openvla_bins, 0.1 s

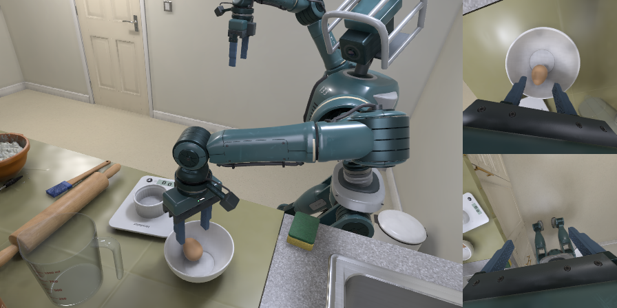R 23 -317 939, -7 85 53, 33 -48 81, 110. L -82 163 606, -8 83 55, -74 32 -60, 53. Camera 1473, 7 -84 -53

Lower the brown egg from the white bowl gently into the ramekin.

128 128 128 128 128 128 255 128 132 131 128 129 129 123
